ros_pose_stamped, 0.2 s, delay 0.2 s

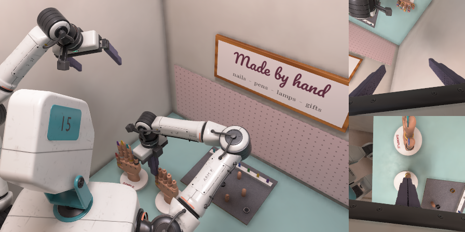R 384 -143 964, 0 0 -100, 81 -59 0, 1. L 495 15 1379, 56 -10 -82, -5 99 -15, 128. Base. Camera -338 -342 1930, 73 11 -68, 9 -99 -6
right_pose: {position: {x: 0.3838, y: -0.1433, z: 0.9642}, orientation: {x: -0.893, y: -0.451, z: -0.001, w: 0.001}}
right_gripper: {position: 0.0005}
left_pose: {position: {x: 0.4955, y: 0.0148, z: 1.3793}, orientation: {x: -0.045, y: 0.953, z: -0.064, w: 0.292}}
left_gripper: {position: 0.1280}
base: {forward: 0.0000, left: 0.0000, turn_left: 0.000}

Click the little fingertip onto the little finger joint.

right_pose: {position: {x: 0.3839, y: -0.1434, z: 0.9672}, orientation: {x: -0.893, y: -0.451, z: -0.001, w: 0.000}}
right_gripper: {position: 0.0125}
left_pose: {position: {x: 0.4958, y: 0.0150, z: 1.3794}, orientation: {x: -0.045, y: 0.953, z: -0.064, w: 0.292}}
base: {forward: -0.0002, left: 0.0001, turn_left: 0.000}
